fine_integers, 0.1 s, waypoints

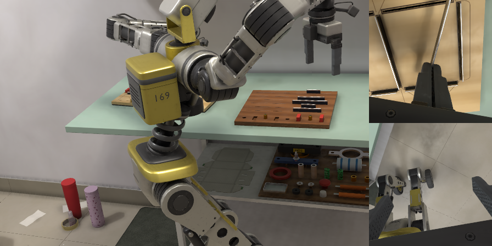R 330 -280 326, 0 0 -100, 0 -100 0, 110. L 249 484 76, 1 0 -100, 37 -93 0, 1. Base. Camera -445 -1434 811, 28 87 -41, 93 -35 -12
32972,-27954,32637,-31406,-2,11,11000,24859,48369,7555,30832,5843,92,94,0,0,0

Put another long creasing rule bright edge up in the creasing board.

32975,-27988,32654,-31409,-3,0,11000,16872,55703,6976,29709,10231,-38,0,-39,-1,-1
